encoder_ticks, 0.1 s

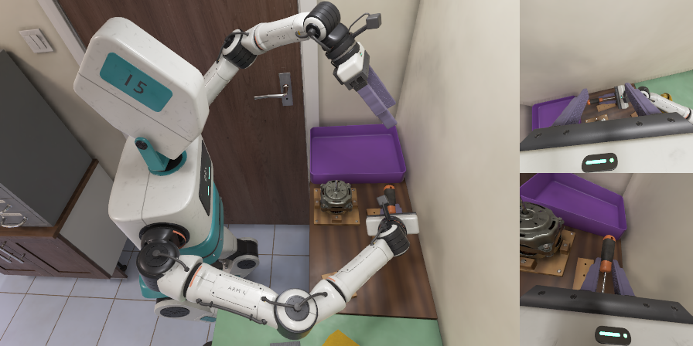R joints 78 27 -86 61 -61 42 -67, 671 -28 70, 32 72 -62, 95 -23 23, 27. L joints 129 13 -95 56 -69 75 33, 621 5 445, 54 -36 -77, -32 -92 20, 88. Torso joints 280. Base. Camera 347 -581 970, -6 66 -75, 99 -8 -15
2937,2355,1066,2741,1356,2531,1283,27,3511,2191,971,2691,1258,2896,2421,88,280,0,0,2048

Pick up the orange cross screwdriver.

2915,2459,1109,2873,1413,2525,1262,0,3507,2204,994,2711,1321,2949,2479,60,280,0,0,2048
